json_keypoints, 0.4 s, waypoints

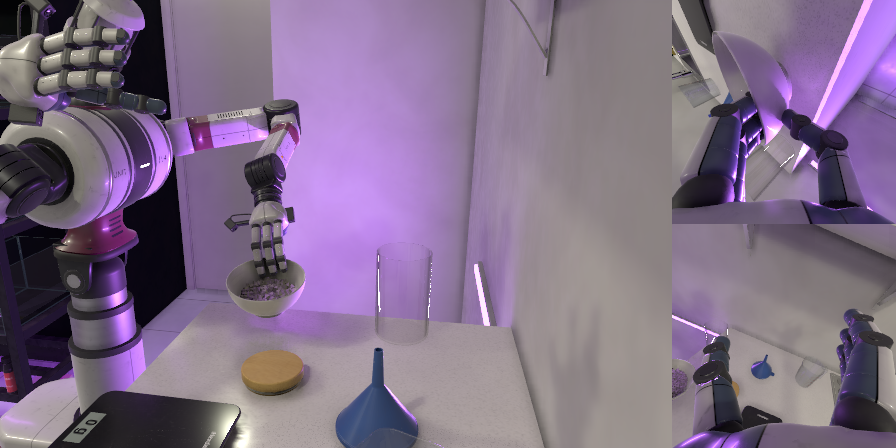R 438 -430 465, 98 20 -9, 22 -89 40, 126, tips 0 -75 145, 23 74 147, 0 74 147, -23 74 147. L 478 -56 89, 26 -64 -72, 0 75 -66, 0, tips 0 5 142, 23 -14 147, 0 -10 147, -23 -18 146. Camera 782 -1002 487, -18 94 -29, 98 18 0
{"right": {"points": [320.5, -454.4, 475.6, 421.6, -365.4, 435.6, 453.6, -495.6, 493.7], "thumb": [0.0, -75.3, 145.1], "index": [23.0, 73.6, 146.7], "middle": [0.0, 73.6, 146.7], "ring": [-23.0, 73.6, 146.7]}, "left": {"points": [446.8, 21.0, 175.8, 477.9, -48.4, 82.5, 477.9, -63.4, 95.7], "thumb": [0.0, 4.9, 142.2], "index": [23.0, -13.5, 146.7], "middle": [0.0, -10.4, 146.5], "ring": [-23.0, -17.6, 146.3]}}

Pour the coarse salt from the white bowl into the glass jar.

{"right": {"points": [320.5, -454.3, 475.5, 421.5, -365.2, 435.5, 453.6, -495.4, 493.5]}, "left": {"points": [446.9, 22.7, 186.2, 478.1, -47.5, 93.5, 478.1, -62.3, 106.9], "thumb": [0.0, -18.1, 127.2], "index": [23.0, 3.5, 138.6], "middle": [0.0, 7.5, 138.5], "ring": [-23.0, -0.6, 139.3]}}
